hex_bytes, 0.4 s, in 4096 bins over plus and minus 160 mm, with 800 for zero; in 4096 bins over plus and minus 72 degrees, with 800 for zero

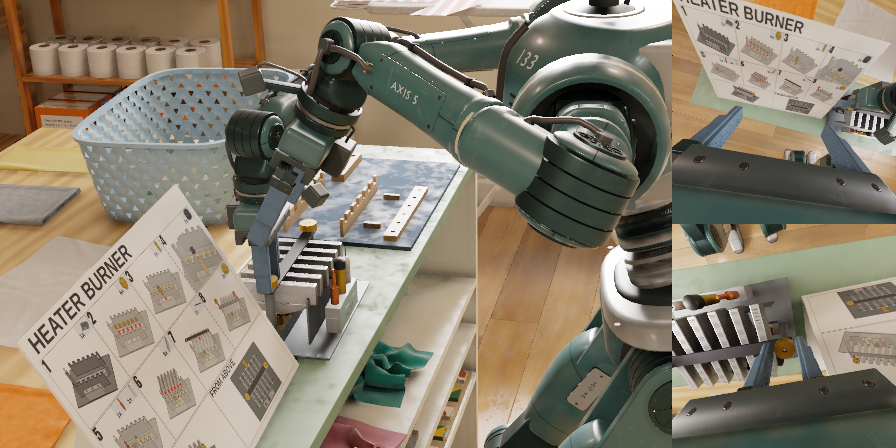R -130 680 1384, 0 100 -1, -21 -1 -98, 32. L -92 479 1141, -46 88 11, 25 1 97, 110. Base. Camera 792, -2 40 92, 100 5 0

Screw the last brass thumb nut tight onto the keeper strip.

7F87FD7FC7F4803D37FFA800800800800800800000800800800
